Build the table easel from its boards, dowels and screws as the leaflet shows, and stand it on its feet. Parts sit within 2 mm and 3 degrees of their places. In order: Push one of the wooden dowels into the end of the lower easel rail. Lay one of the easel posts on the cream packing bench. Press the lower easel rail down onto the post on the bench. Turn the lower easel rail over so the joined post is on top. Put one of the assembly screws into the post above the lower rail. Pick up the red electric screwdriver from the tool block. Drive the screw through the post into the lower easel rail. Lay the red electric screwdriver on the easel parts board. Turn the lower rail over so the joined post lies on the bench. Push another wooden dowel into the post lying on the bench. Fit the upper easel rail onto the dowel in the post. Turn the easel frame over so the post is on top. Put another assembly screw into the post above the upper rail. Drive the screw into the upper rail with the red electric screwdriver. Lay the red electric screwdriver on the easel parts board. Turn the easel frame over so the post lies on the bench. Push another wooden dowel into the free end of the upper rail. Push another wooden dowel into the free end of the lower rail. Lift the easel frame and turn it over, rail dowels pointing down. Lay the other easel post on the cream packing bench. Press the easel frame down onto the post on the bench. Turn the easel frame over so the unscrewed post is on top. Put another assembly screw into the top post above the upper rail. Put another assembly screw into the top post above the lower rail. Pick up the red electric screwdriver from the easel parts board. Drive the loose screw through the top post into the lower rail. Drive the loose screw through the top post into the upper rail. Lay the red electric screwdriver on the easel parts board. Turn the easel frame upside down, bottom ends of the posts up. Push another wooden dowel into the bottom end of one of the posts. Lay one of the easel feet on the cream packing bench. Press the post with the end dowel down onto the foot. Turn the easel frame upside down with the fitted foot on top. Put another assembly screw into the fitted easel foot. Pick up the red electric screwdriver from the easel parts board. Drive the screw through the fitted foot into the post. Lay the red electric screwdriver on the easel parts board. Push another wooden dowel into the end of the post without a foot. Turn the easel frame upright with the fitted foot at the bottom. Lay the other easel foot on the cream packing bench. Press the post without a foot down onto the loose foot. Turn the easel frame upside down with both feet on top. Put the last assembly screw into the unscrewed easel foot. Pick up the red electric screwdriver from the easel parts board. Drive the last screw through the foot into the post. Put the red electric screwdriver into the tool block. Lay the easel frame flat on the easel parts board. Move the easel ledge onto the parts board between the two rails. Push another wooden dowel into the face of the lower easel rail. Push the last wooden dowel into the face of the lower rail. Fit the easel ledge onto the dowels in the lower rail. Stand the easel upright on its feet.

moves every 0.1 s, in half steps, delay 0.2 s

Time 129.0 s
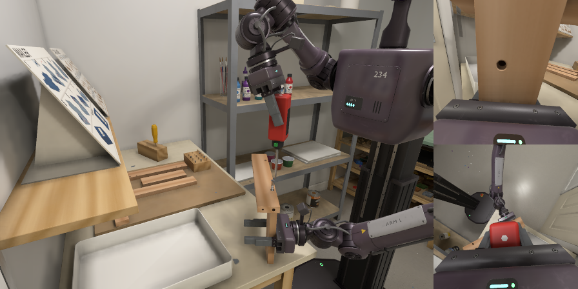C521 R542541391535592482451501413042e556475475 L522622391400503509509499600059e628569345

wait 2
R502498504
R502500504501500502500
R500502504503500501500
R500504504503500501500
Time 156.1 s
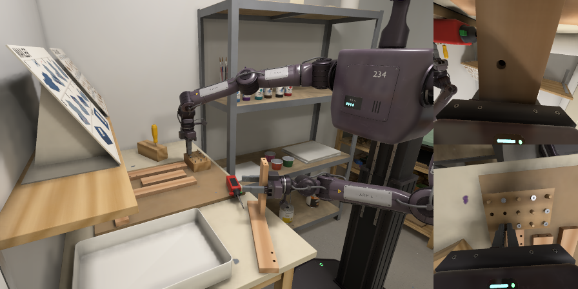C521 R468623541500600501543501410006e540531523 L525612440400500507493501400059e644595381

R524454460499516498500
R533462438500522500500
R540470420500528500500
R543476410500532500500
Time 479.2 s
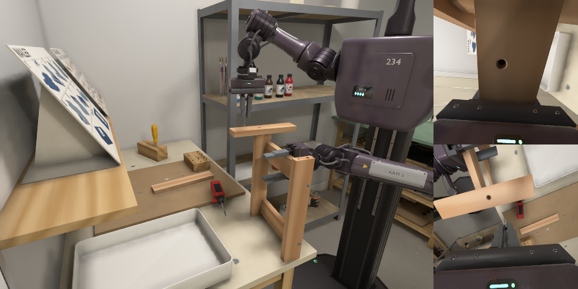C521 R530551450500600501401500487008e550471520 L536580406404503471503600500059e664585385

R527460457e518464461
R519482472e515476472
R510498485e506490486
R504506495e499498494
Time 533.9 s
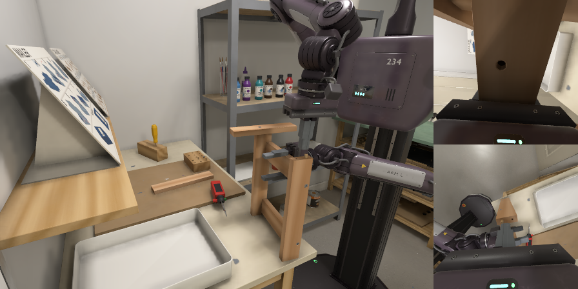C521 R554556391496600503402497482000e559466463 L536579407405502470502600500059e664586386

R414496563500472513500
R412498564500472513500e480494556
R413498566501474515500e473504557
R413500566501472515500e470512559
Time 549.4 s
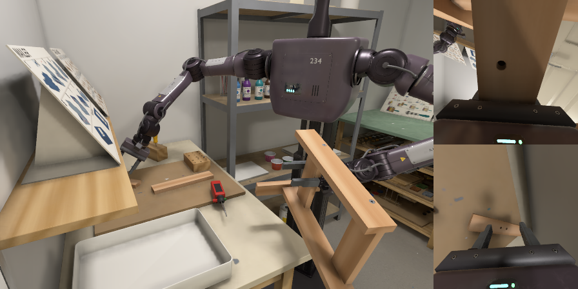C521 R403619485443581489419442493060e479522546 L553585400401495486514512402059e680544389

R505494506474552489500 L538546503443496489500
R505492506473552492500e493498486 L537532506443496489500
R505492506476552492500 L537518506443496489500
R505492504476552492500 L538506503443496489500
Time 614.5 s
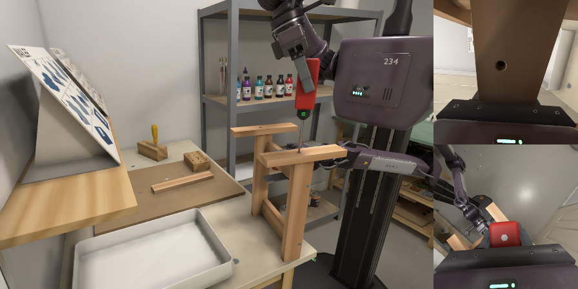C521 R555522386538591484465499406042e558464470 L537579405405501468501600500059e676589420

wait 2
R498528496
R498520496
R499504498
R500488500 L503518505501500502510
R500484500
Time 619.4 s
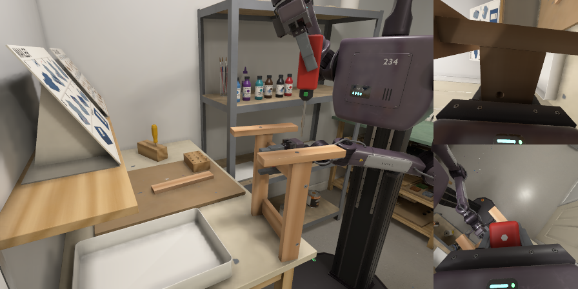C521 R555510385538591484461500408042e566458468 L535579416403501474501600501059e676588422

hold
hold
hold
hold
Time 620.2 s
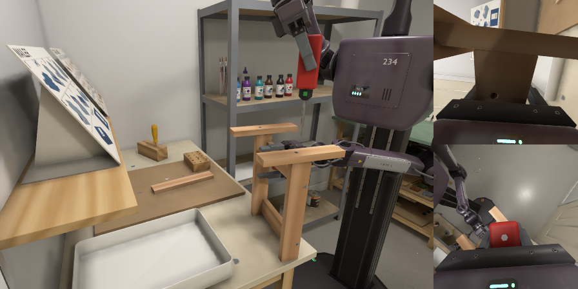C521 R554510385538591484461500408042e566458468 L535580417404499473499600501079e677588422

L524492503
L527492504500504500500
L520494503
L513496502
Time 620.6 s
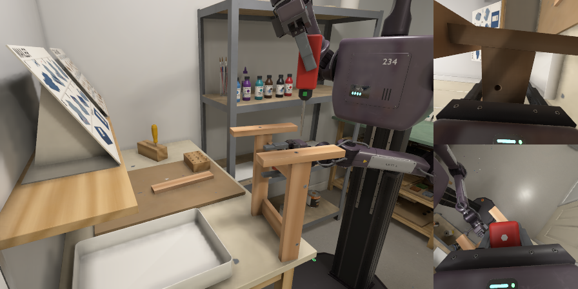C521 R555510385538591484461500408042e566458468 L540579417403499475499600501079e682588420

hold
hold
L503500501500500500460
L503500501500500500460
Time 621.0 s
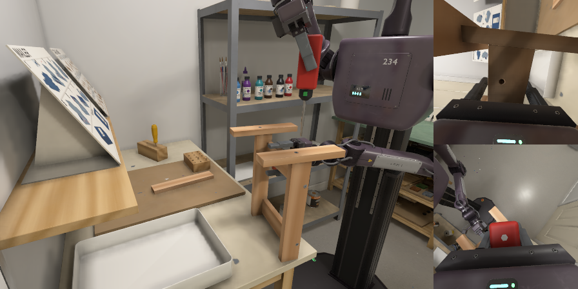C521 R554510385538591484461500408042e566458468 L542579418403499476499600501079e683588420

L503498501500500500460
L503498501
hold
L503500501500500500460
L503498501500500500490
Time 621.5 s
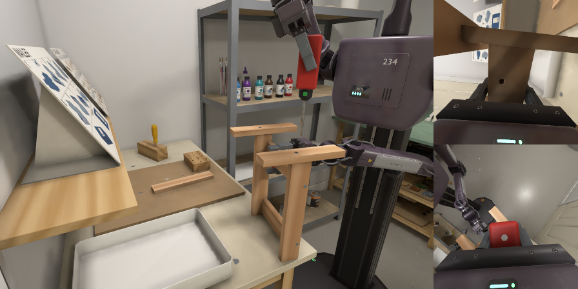C521 R555510385538591484461500408042e566458468 L542579418403500476499600501059e683588420

L503498501500500500490
L503498501500500500490
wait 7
L503496501
hold
hold
R504490503
R502484504501502502500
R495486507502508504500
R486492512502516504500
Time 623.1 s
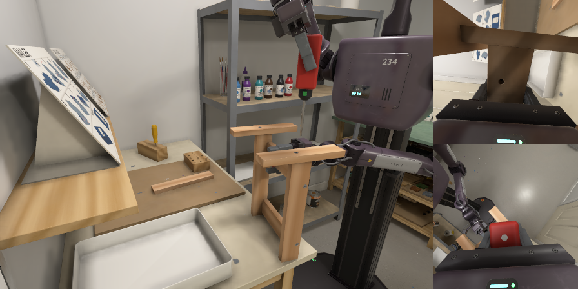C521 R554509385538591484461500408042e567458468 L542579418403500476500600501059e683588420

R468510521502528508500e472504533 L503496501
R454530529504538512500e455508553
R443546537505546513500e449516558
R437556540505552513500e448526556
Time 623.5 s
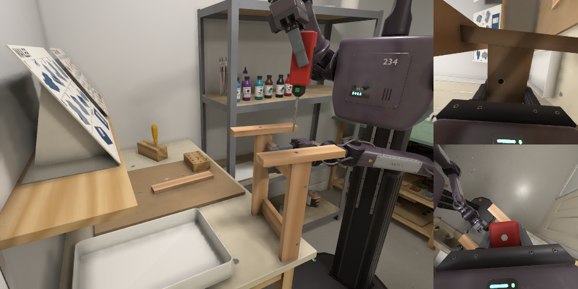C521 R549510388531593480446500416042e561458475 L542579418403500477499600501059e683588420

R437560540505554513500
R439558539503554514500
R439558539500554513500
R437558540498554513500
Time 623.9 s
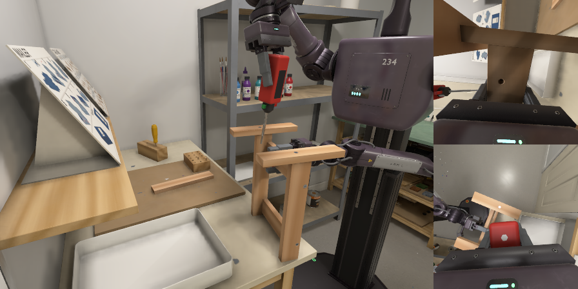C521 R534524396512596475418495443042e550464488 L542579418403500477500600501059e683588420

R437558540495554512500
R437558540492554511500
R436558538488554511500
R436558538485552510500
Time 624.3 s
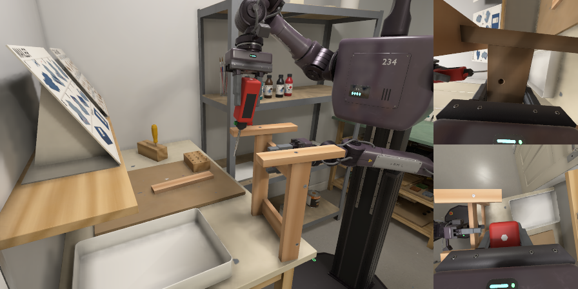C521 R519537404492595471403486482042e543473499 L542579418403500477500600501059e683588420

R437556540485552510500
R439556539482552509500
R439556539478550509500
R437554540476548510500e490540537
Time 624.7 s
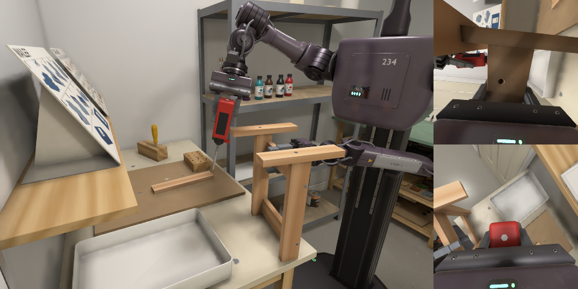C521 R503551413472591468405479524042e538482508 L542579418403500476500600501059e684588420

R437554540473548509500e492540536
R438554537471546509500e492548536
R439554539469546510500e494548532
R439554539469544510500
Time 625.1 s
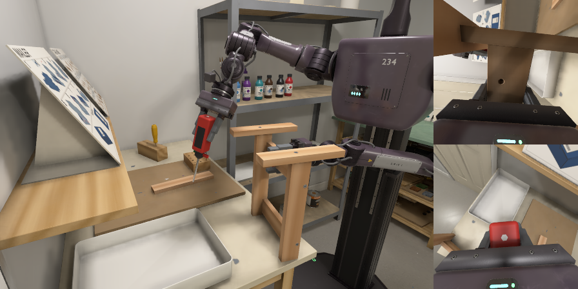C521 R488564421454582465422482560042e536492517 L542579418403500476500600501059e684588420

R446546535471538509500e495554525
R455538530474532507500e496548518
R470524520482522505500e497530506
R483512511490514503500
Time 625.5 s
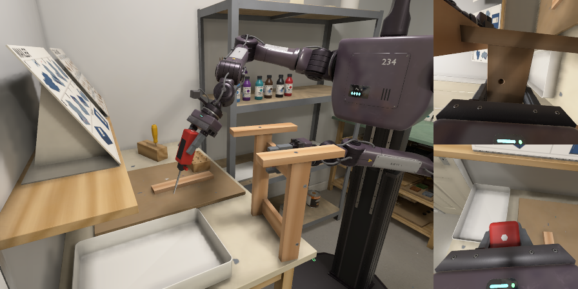C521 R475576429438570465446495584042e535503524 L542579418403500476500600501059e684588420

R495500503
hold
R504494500499500503500
hold
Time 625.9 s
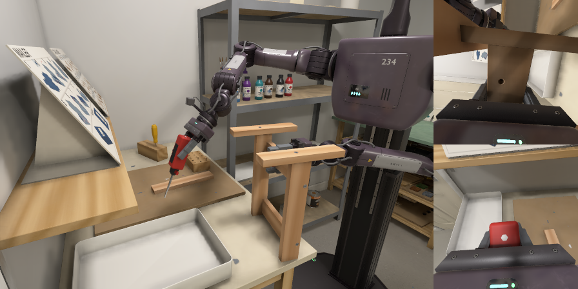C521 R471580431434567466454500589042e535505524 L542579418403500476500600501059e684588420

hold
hold
hold
R505496497
R506494495
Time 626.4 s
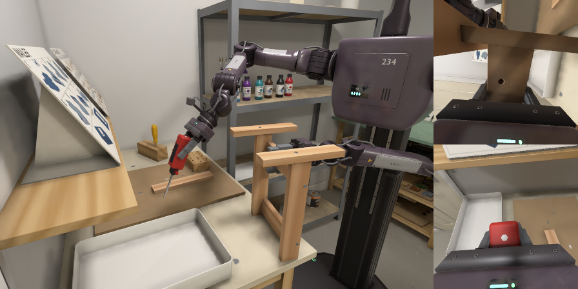C521 R471580431434567466455500589042e535505524 L542579418403500476500600501059e684588420

hold
hold
hold
Re498512501
Re499528507
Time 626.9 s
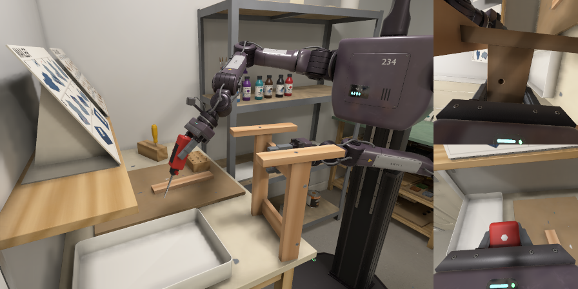C521 R471580431434567466455500589042e535505524 L542579418403500476500600501059e684588420

Re501538511
Re501544511
Re503546510
Re504542507
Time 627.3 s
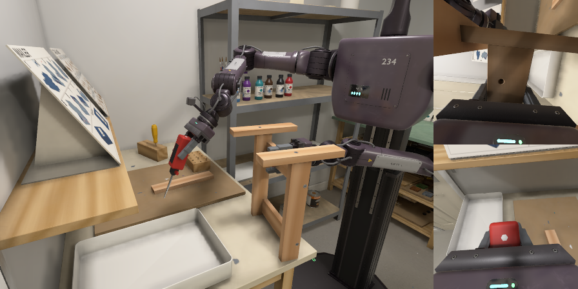C521 R471579431434567466454500589042e535512526 L542579418403500476500600501059e684588420

Re505538502
Re505540502
Re506542503
Re506540503
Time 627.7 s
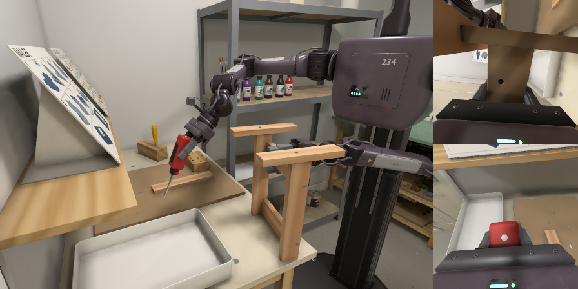C521 R471579431434567466455500589042e536521528 L542579418403500476500600501059e684588420

Re507540496
R505494497e507542496
Re509542495
Re511544494
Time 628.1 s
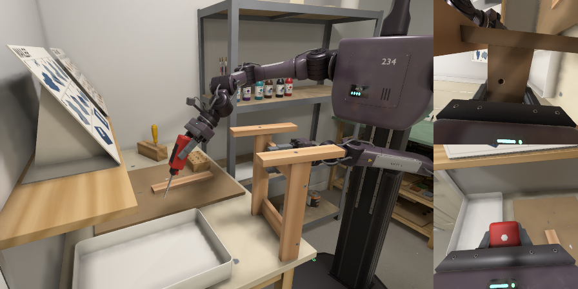C521 R471580431434567466455500589042e538530529 L542579418403500476500600501059e684588420

Re512546493
Re513548491
Re515550490
Re517552484
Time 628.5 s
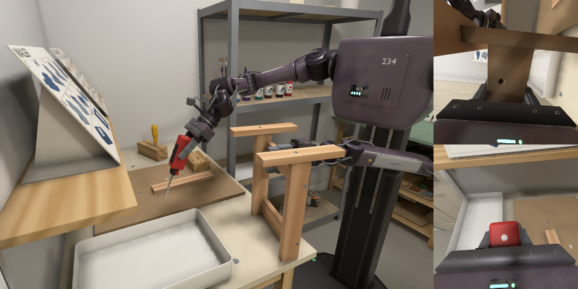C521 R471580431434567466454500589042e541540528 L542579418403500476500600501059e684588420

Re519554481
Re522554477
R504494500e525556475
Re527556470
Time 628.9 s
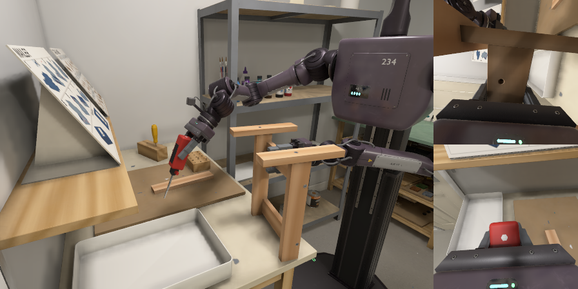C521 R471580431434567466454500589042e545552525 L542579418403500476500600501059e684588420

Re530556466
Re532554463
Re533550460
Re535546459
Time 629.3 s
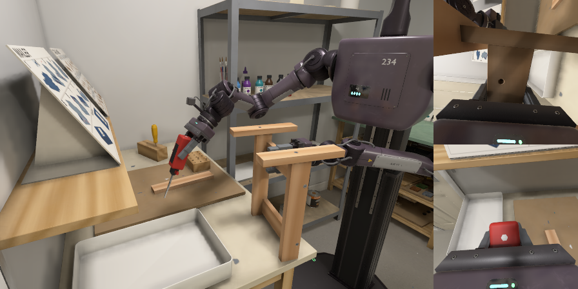C521 R471579431434567466454500589042e553564518 L542579418403500476500600501059e684588420

Re529534465
hold
hold
hold
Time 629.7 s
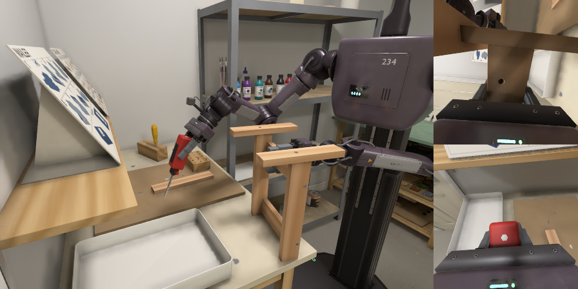C521 R471580431434567466454500589042e559572512 L542579418403500476500600501059e683588420

hold
L504496500
L506496499 B501499500
L511496499 B502498500
R503496501 L511496499 B502497500
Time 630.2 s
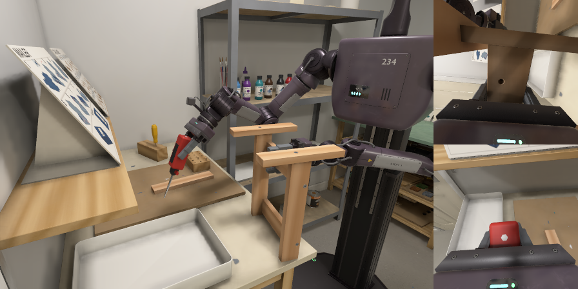C521 R471579431434567466454500589042e558572512 L542579418403500476500600501059e683588420

L512496496 B503496500
L516496496 B504495500
L519496497 B504494500
L520496496 B505494500
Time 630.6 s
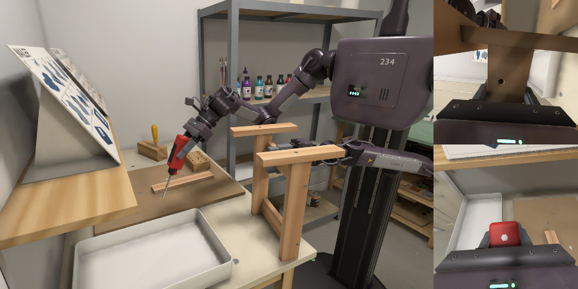C521 R469579431434567466454500589042e556572512 L542579418403500476500600501059e684588420

L522496495 B506493500
L524496494 B507492500
L524496494 B507491501
L526496493 B507490501
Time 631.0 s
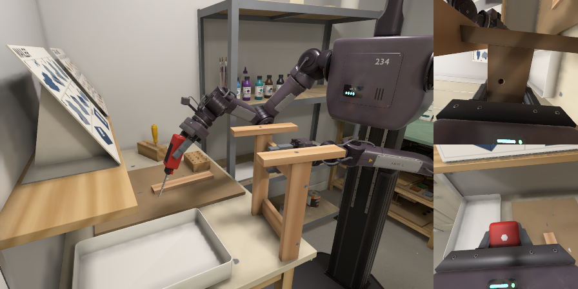C521 R466579432434567466454500589042e552572513 L542579418403500477499600501059e684587420

L528496492 B508489500
L530496493 B509489500
L530496493 B509489500
L532496492 B509489500
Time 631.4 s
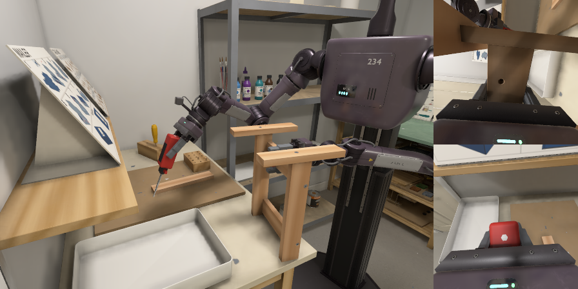C521 R460579433434567466454500589042e547572515 L542579418403500476500600501059e684586420

L534496491 B509488500
L534496491 B510487500
L534496491 B510487500
L534496491 B510487500
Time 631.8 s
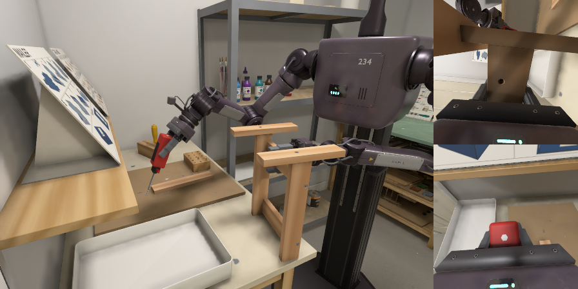C521 R454579435434567466454500589042e540572517 L542579418403500476499600501059e684584419

L534496491 B510487500
L535496493e525488478 B511487501
L535496493e525488478 B510487501
L534496491e526486484 B510487500
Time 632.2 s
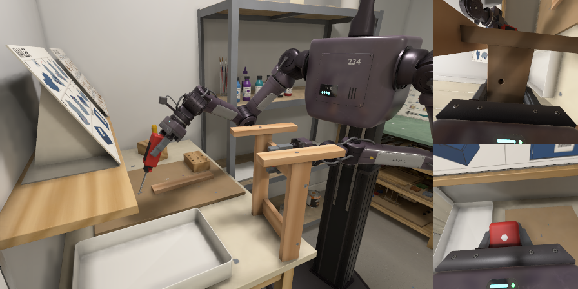C521 R447579437434567466454500589042e533572518 L542579418403500476500600501059e684581418

L534496491e527484486 B510487500
L534496491e526484484 B510487500
L532496492e524484485 B510488500
L530496493e522484486 B510488500
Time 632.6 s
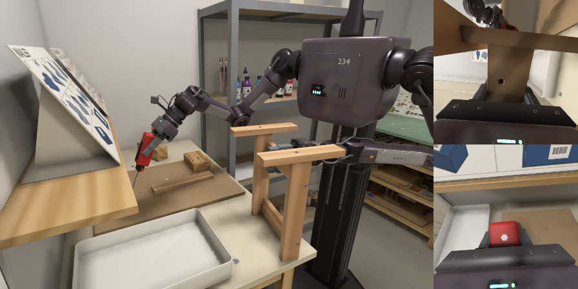C521 R440579438434567466454500589042e526572520 L542579418403500476500600501059e683577416

L530496493e522482486 B509488500
L529496494e520484487 B508489500
L529496494e520484487 B508490500
L527496495e518486486 B508490501
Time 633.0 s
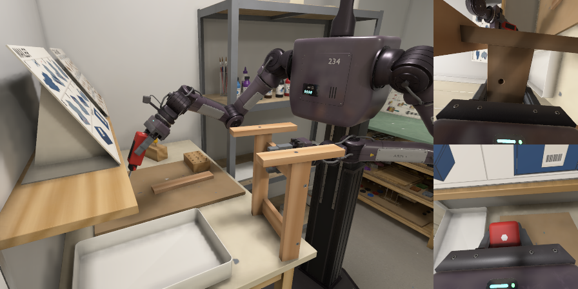C521 R433579440434567466454500589042e520571522 L542579418403500476500600501059e682572415

L524496494e516486487 B507491501
L521496493e514486488 B506492500
L522496495e514486488 B506492500
L520496496498502501500e512488489 B506493500
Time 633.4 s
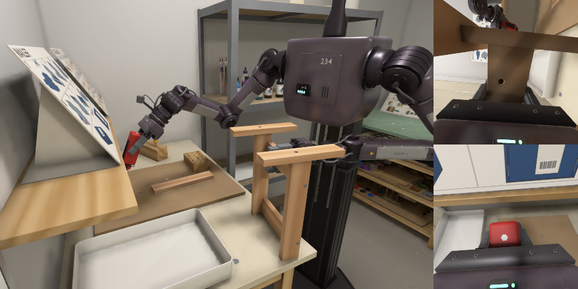C521 R428580441434567466454500589042e515572523 L542579418403500476500600501059e681569414

L516496496e509490491 B505494500
L513496495 B504495500
L514496497 B503496500
L512496498 B502497500
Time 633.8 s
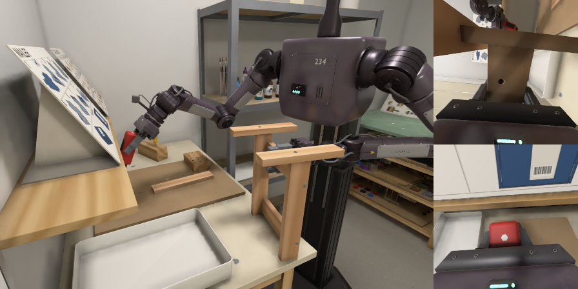C521 R424579442434567466454500589042e511572524 L541579418403500477500600501059e681566412

B502498500
L506496499 B501498500
hold
hold
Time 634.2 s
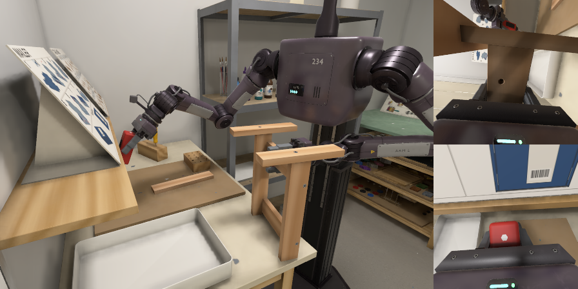C521 R423579442434567466454500589042e510572524 L542579418403500477500600501059e680565412

hold
hold
hold
R510492497499502498500 L503498501500500500500
R518488495499504498500
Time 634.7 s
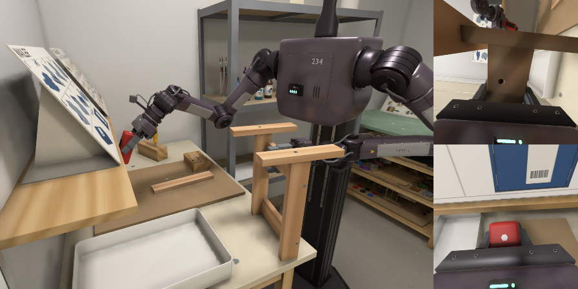C521 R423579442434567466454500589042e510572524 L542579418403500477500600501059e680565412

R526482498499508494500
R529478507498512492500
R524474524497516490500
R516478544498520488500
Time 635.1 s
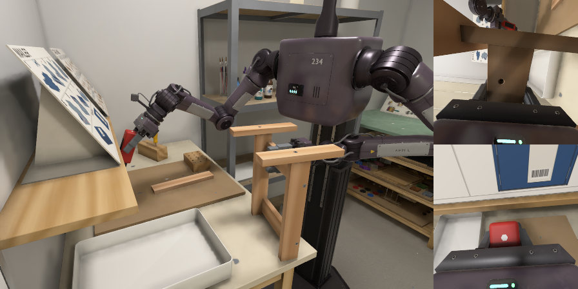C521 R426577442435569468458502591042e512575517 L542579418403500477500600501059e680565412

R501482567498520488500
R487486588498520488500
R479490602498522488500
R476492605501522488500e506494456
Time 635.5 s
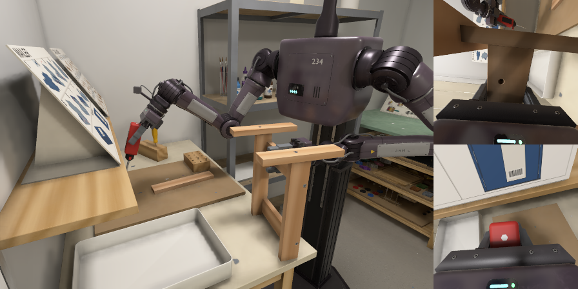C521 R427573454437574476472507596042e518578500 L542579418403500477500600501059e680565412

R477492607501520488500e498492474
R478490609499520489500e483484484
R478490609499522489500e470480495
R477490607499522489500
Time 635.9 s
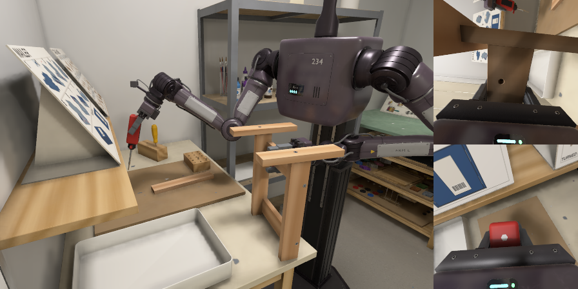C521 R421572476442580485487510599042e518576492 L542579418403500477500600501059e680565412

R475490608499520489500
R476488610500520491500
R477488607500522491500
R477488607501522493500
